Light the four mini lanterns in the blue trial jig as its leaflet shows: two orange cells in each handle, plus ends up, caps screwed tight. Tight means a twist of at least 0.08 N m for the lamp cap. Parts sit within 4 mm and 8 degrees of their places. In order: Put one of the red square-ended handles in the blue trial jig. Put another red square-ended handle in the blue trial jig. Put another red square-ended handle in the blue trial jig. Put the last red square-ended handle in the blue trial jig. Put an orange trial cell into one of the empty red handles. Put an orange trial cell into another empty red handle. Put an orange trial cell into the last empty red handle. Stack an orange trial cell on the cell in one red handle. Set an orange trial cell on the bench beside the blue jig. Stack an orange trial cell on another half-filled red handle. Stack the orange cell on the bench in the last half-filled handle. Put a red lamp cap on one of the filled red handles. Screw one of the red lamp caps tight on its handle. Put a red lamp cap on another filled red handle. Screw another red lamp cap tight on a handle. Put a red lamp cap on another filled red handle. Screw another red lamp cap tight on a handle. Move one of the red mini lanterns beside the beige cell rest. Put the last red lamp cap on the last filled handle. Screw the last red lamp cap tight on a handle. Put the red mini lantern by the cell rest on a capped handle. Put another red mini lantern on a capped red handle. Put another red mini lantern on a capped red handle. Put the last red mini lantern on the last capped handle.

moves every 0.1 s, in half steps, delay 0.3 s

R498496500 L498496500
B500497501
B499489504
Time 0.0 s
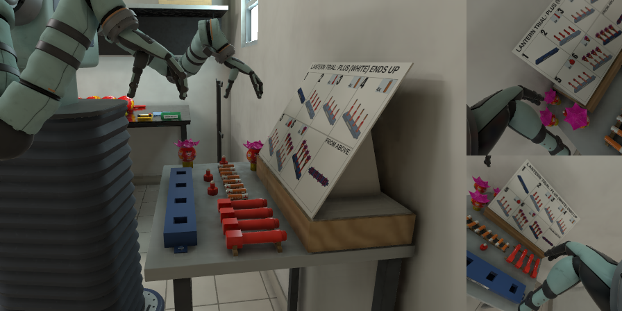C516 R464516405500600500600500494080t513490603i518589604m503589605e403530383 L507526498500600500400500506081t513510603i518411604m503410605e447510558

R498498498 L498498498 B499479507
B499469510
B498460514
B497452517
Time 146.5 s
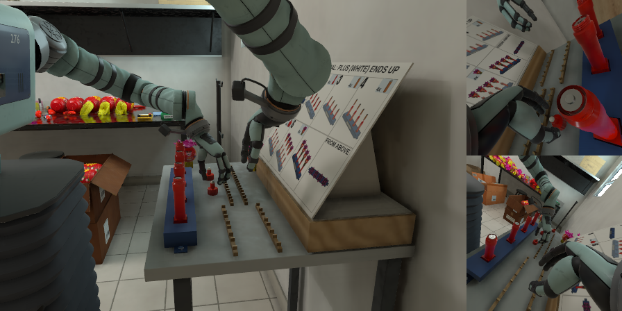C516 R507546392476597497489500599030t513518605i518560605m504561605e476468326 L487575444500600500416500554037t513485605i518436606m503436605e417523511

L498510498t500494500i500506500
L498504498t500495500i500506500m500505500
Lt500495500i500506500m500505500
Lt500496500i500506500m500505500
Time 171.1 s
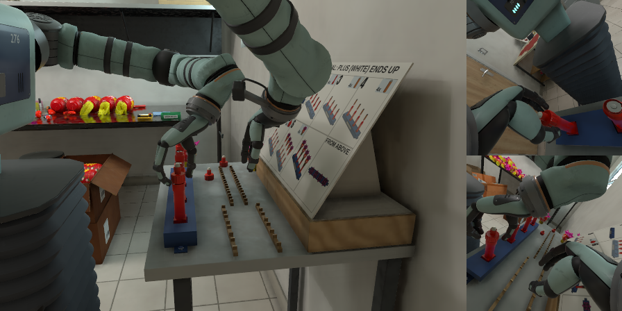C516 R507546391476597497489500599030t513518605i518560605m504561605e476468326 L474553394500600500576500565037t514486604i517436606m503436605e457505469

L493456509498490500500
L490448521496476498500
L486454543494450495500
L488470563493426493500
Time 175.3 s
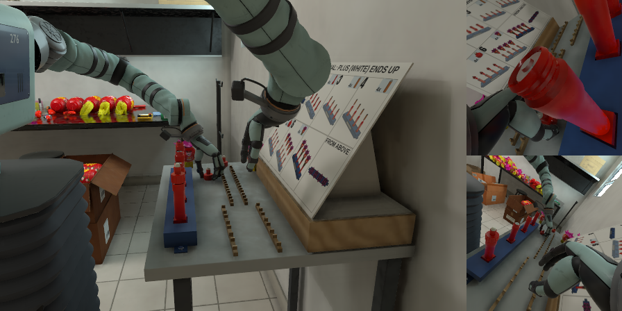C516 R507546392476597497489500599030t513518605i518560605m504561605e476468326 L482581471500600500408500538025t513480605i518444606m503442605e406508521

Lt500497499i500504499m500500499
L498490498t500491498i500506499
L498476498t501488498i500507499m500500499
L496464498499500492500t501490498m500502500
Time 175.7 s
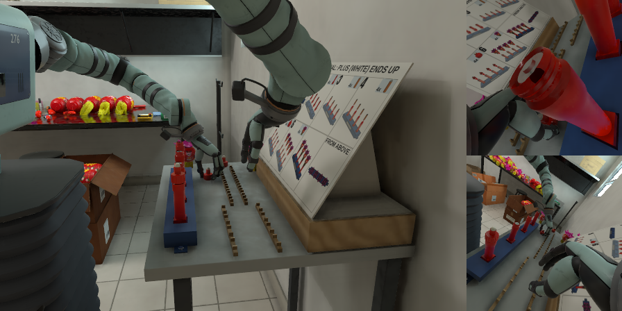C516 R507546392476597497489500599030t513518605i518560605m504561605e476468326 L482581471500600501408500538022t513481605i518446605m503447605e406508521

L492458495494504477500
L489452493489510461500i499508497m500503499
L487448493486516451500t501491498
L485448487483524444500t501490498i499509498m500503499
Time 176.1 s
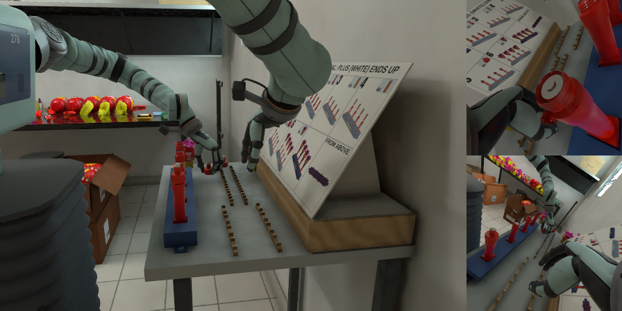C516 R507546392476597497489500599030t513518605i518560605m504561605e476468326 L482575471505600500408505538020t513478604i518447606m503446605e405506522

L486448481481532444500t501488497i500509497
L485450471481542448500
L488452457484552456500
L491454441491562467500i499508498
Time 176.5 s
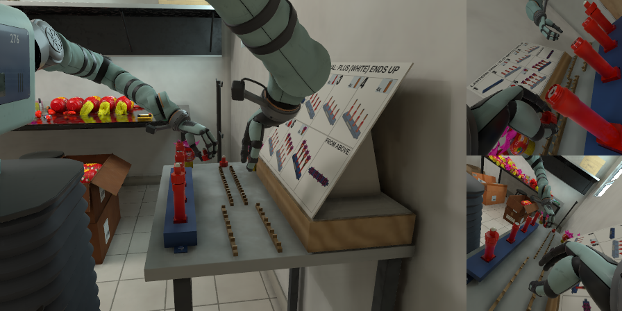C516 R507546392476597497489500599030t513518605i518560605m504561605e476468326 L481564468540590485423542549019t513478604i518448606m503446605e391507524

L492456427502568480500
L491460421513568491500e593448492
L489466423524566502500e600444483
L489470425533560511500
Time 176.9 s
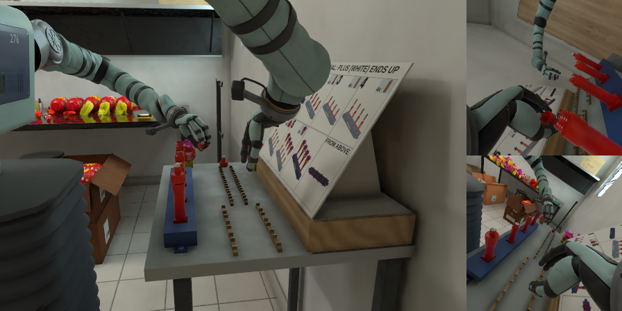C516 R507546392476597497489500599030t513518605i518560605m504561605e476468326 L479553457552574458464564568018t513478604i518448606m503446605e389507525

L488472427543554514500
L487476425549548516500
L483478420555542519500
L481486418557534519500
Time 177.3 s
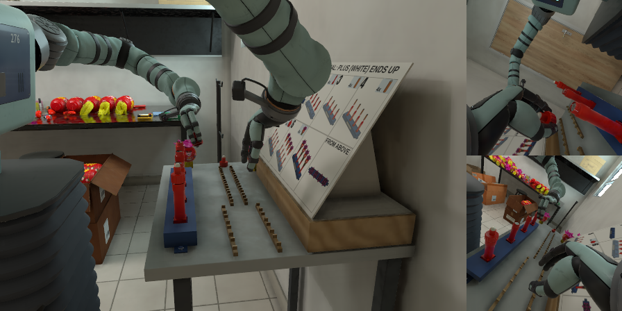C516 R507546392476597497489500599030t513518605i518560605m504561605e476468326 L477547440528584454500548587018t513478604i518448606m503446605e410495522

L481496420555526517500
L484506436539518512500
L487516461518508504500
L491516483
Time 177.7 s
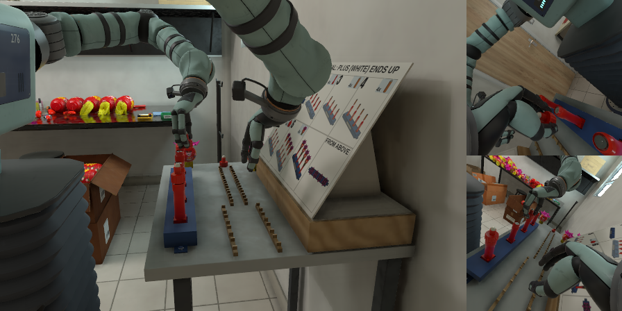C516 R507546392476597497489500599030t513518605i518560605m504561605e476468326 L473545423505599486523512597018t513478604i518448606m503446605e435476506

L494506497500500500500
Lt502490498i499508497m501504499
hold
hold
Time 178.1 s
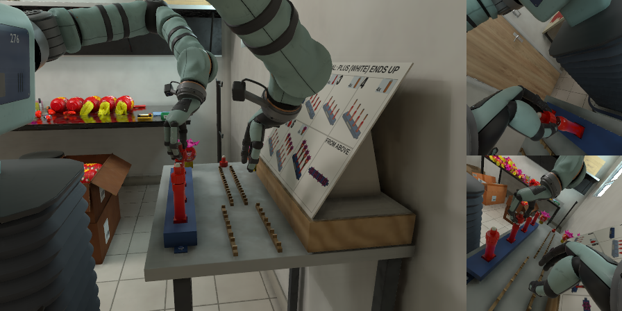C516 R507546391476597497489500599030t513518605i518560605m504561605e476468326 L471549416501600499528500596018t513478604i518448606m503446605e445471493

L496500500500500502500
L496504502498500504500
L496504502498500504500
L496502502500500504500
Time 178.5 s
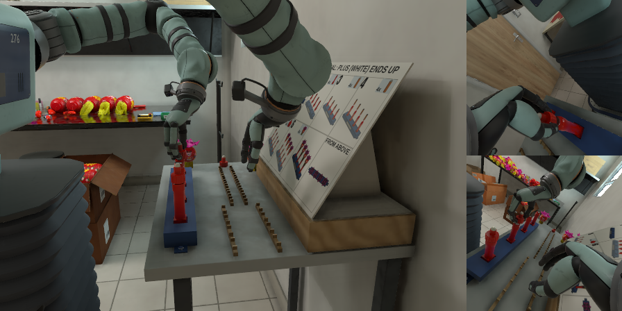C516 R507546391476597497489500599030t513518605i518560605m504561605e476468326 L471549416501600499528501596018t513479605i518449605m504447605e445471493

L496504500
L498506498
L498506500
L498504500
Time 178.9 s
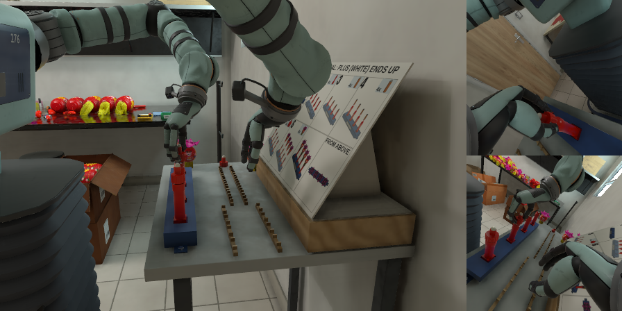C516 R507546392476597497489500599030t513518605i518560605m504561605e476468326 L470550417498600498528502596018t513479605i518449605m504447605e446473493

L498502500
hold
hold
L498500500500530500500t501486496i499509497
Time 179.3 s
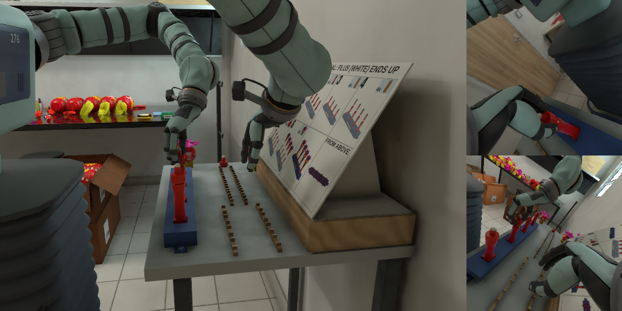C516 R507546391476597497489500599030t513518605i518560605m504561605e476468326 L470552417498600498528502596018t513479605i518449605m504447605e446474493

L498500500500564500500m500503498
L498500500500586500500
L500500502500602500500
L500498500502608500500t500487497
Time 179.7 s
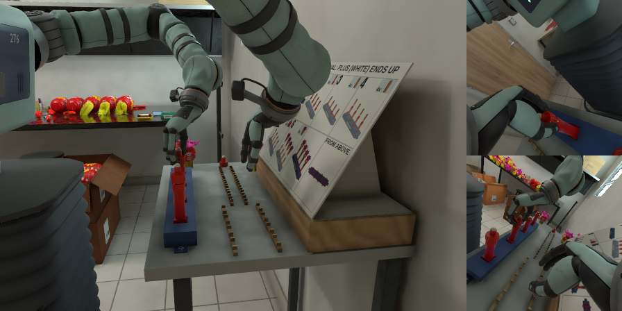C516 R507546392476597497489500599030t513518605i518560605m504561605e476468326 L470552417498600499543502590018t514478604i517449605m504447605e447475492

L498498500502610498500
L498500500502610498500
L500498500502610500500
L500498500502610500500
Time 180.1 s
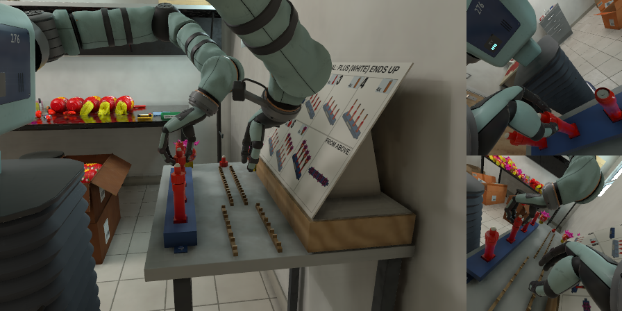C516 R507546391476597497489500599030t513518605i518560605m504561605e476468326 L470552418497600500594502535018t514478604i517449605m503447605e455477477

L500500500502610498500e500462412
L500498500502610498500
L500498500502610498500
L498498498502610498500
